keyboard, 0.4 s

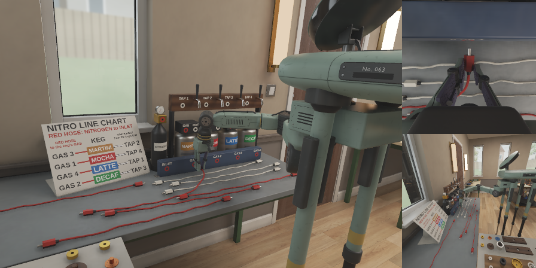R 21 479 1205, -7 99 12, 87 0 50, 19. Base. Camera 1271, 1 25 97, 100 -5 0

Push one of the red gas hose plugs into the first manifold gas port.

> a4 r1 w3 q1 x19
